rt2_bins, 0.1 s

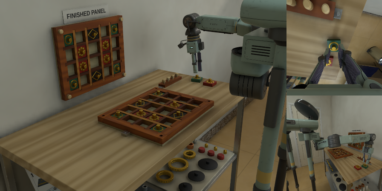R 627 -382 66, -13 -3 -99, 18 -98 0, 23. Base. Camera -95 995 548, 57 -73 -38, -79 -61 -3

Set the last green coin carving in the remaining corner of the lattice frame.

0 127 129 123 129 129 129 205 128 128 128
